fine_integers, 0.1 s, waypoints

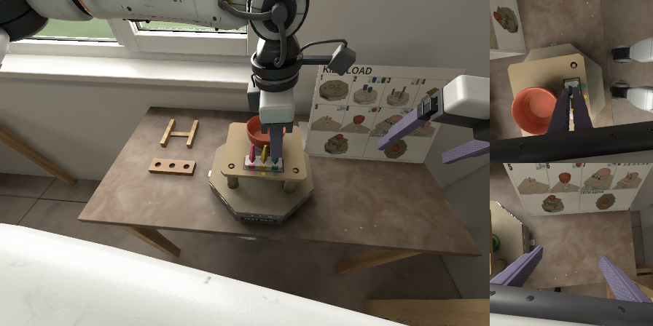R 464 -277 238, 30 -2 -95, -9 -100 0, 112. L 422 7 216, 6 -13 -99, -99 -13 -5, 8. Base. Camera 142 16 524, 59 13 -80, 22 -98 0
46449,-27688,23830,30907,-1327,4844,11210,42203,664,21613,23148,-20336,2057,769,0,0,0

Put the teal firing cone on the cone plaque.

46457,-27690,23821,30907,-1327,4840,11210,42196,666,21593,23132,-20298,1995,1370,0,0,-5
